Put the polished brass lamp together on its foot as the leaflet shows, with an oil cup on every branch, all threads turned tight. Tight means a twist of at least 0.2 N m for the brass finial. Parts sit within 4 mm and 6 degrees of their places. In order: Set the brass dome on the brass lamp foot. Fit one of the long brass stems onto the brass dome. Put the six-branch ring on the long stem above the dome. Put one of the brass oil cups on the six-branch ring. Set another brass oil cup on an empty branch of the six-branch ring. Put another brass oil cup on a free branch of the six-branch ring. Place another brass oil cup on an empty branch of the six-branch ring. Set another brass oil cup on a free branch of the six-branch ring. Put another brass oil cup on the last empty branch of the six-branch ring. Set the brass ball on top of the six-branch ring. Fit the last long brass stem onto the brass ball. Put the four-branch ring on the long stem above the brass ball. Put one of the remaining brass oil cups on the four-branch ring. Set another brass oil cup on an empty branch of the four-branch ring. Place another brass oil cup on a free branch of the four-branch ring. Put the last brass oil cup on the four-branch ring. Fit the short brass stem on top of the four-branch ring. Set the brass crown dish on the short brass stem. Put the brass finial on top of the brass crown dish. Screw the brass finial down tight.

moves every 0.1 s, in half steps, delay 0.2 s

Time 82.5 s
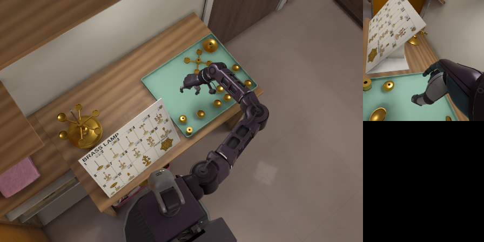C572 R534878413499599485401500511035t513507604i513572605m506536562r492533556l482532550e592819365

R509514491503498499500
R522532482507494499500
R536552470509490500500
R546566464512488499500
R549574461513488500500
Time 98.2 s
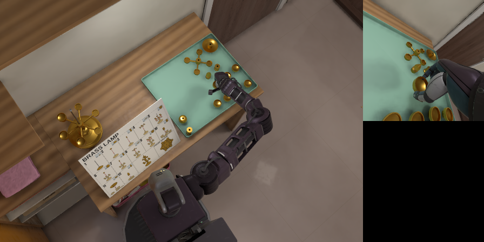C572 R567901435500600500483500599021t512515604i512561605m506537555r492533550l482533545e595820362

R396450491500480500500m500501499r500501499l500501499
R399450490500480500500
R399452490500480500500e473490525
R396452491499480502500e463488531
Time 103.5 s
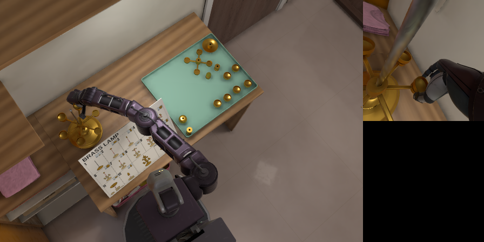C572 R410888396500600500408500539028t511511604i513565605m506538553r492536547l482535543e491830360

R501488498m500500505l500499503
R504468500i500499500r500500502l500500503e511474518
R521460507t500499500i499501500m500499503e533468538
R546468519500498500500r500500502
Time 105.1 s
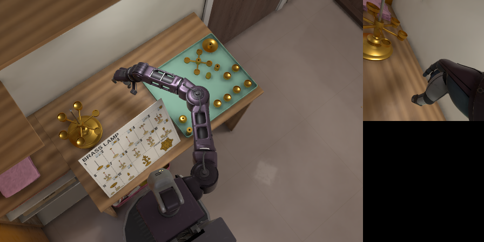C572 R461880421499600500405499531035t512507604i512572605m506536562r492533555l482532550e540824382

R608504528501494498500
R610508520501496498500e568500487
R612512510500496500500e572498483
R613518500500494500500
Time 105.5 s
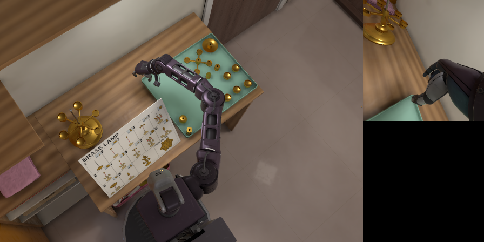C572 R484881430500600500404500527035t512507604i512572605m506536562r492533555l482532550e554826381

R612522491500494500500
R610524483498494499500
R607526475498494499500
R607528470
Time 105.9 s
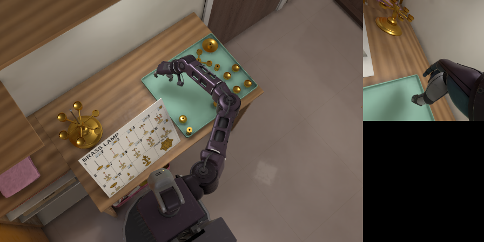C572 R510885431499600500403499523035t512507604i512572605m506536562r492533555l482532550e573826375

R606528468500496500500
R607528468500494500500
R607528470500494500500
R607530470500494500500
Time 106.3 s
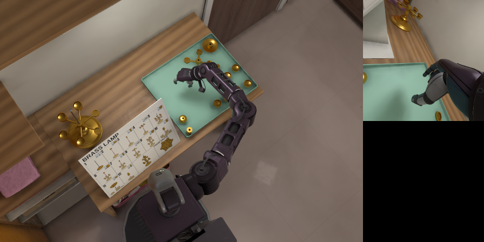C572 R530890426500600500402500520035t512507604i512572605m506536562r492533555l482532550e584826369

R605530469
R605532469498496499500
R598536471499494497500
R587542474
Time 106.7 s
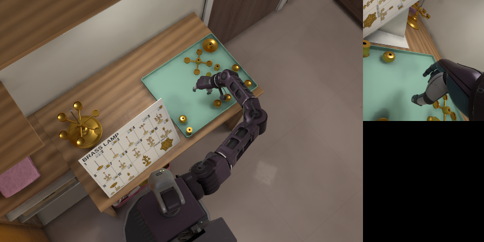C572 R556898420499600500401499516035t512507604i512572605m506536562r492533555l482532550e595825361

R561546482500496500500
R528546491500498500500e482526509
R506536496
hold
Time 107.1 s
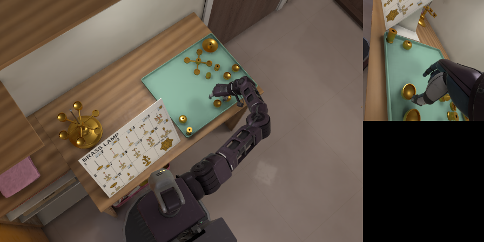C572 R571905416499600500401499513035t512507604i512572605m506536562r492533555l482532550e596827360

hold
hold
hold
hold
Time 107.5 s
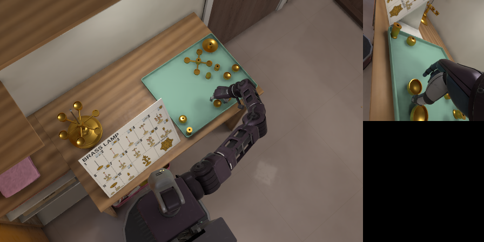C572 R572910416500600500401500513035t512507604i512572605m506536562r492533555l482532550e594830361

R496500498
hold
R496498498
hold
R498498499
hold
R498502499
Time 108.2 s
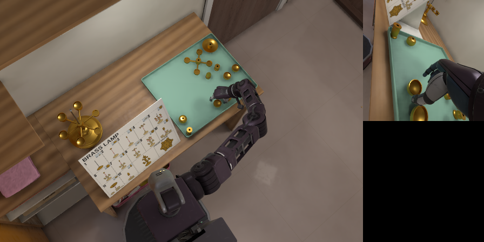C572 R572910416500600500401500513035t512507604i512572605m506536562r492533555l482532550e594830361

R499512497
R497524496t500505500i500495500
R497528496
R498522499t500505500e487530500
R499512497t500504500i500495500
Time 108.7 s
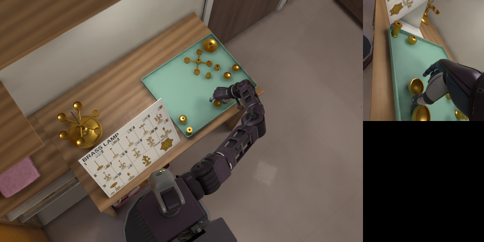C572 R572913416500600500401500513034t512508604i512571605m506536562r492533555l482532550e592832361

Rt500504500i500495500
R498500499t500504500i500495500
Rt500504500i500494500
Rt501500500i500498500
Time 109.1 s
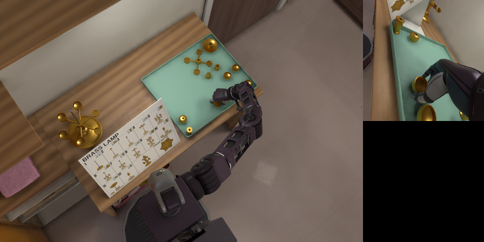C572 R572916416500600500401500513024t512513604i512564605m506536562r492533555l482532550e591835361

Rt500507499i501493499r500500499l500500499
Rt501513498i502488497m500500498r500500498l501500498
Rt501518497i502484496m500500497r500500497
Rl501501498
